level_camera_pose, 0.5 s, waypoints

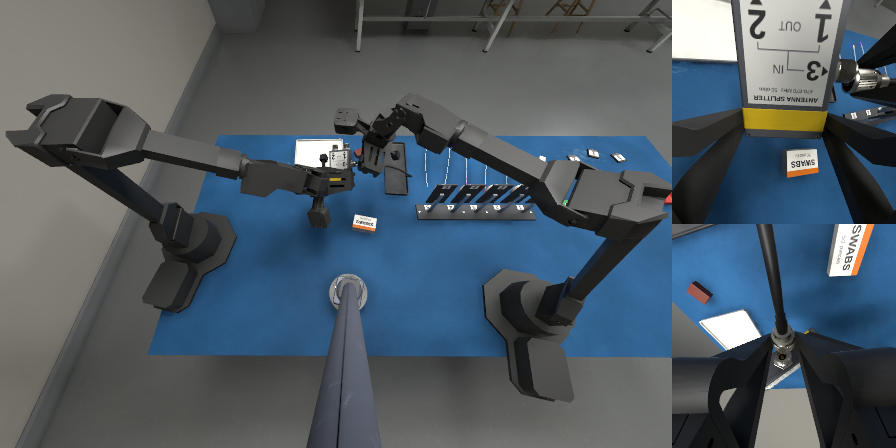R 68 468 403, -30 94 17, -22 11 -97, 19. L 13 508 384, 45 72 53, 89 -37 -25, 60. Camera 647, 0 90 44, 100 0 0
R517617351470594517478511403019 L503627346545572553589463475060

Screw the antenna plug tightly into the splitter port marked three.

R517616350469593518478511403014 L503627346545572553589463475055
